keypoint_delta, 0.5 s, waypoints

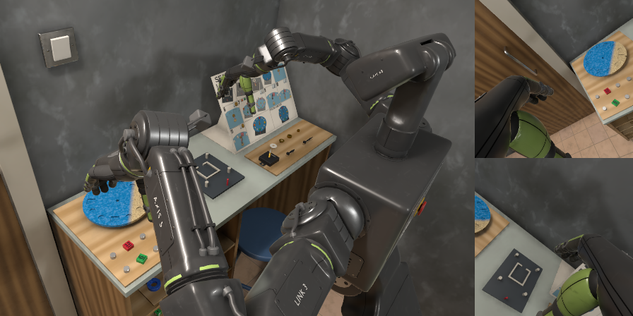R 45 519 931, 1 100 0, -78 0 63, 96, tips 15 -12 123, 21 106 124, 4 106 125, -13 107 122, -28 104 102. L -146 484 486, 1 100 0, 78 0 -63, 96, tips 15 12 123, 21 -106 124, 4 -106 125, -13 -107 122, -28 -104 102. Base. Camera 864, 6 61 79, 100 -9 0

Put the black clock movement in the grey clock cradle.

R507499502498500500498499500r500500500 L507497502498501499498500499 B549498500
